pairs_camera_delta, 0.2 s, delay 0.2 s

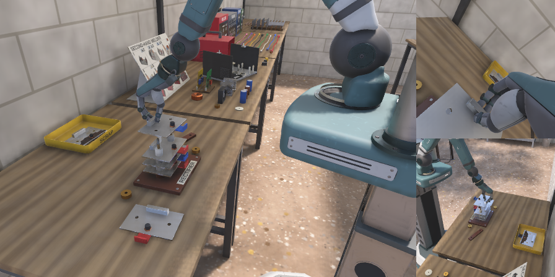R -161 -61 850, 5 87 50, -95 -11 28, 7, tips 15 36 124, 24 58 124, 6 57 125. Base. Camera 552, 2 -87 -49

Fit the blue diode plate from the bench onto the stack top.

position x=+1 y=+5 z=+1 rotation rx=+0.0 ry=+0.3 rz=-0.5 grip=-7 thumb thumb_x=+2 thumb_y=+21 thumb_z=-8 index index_x=-1 index_y=-8 index_z=-3 middle middle_x=-1 middle_y=-11 middle_z=-5 | base forward=+0 left=+0 turn_left=+0.0
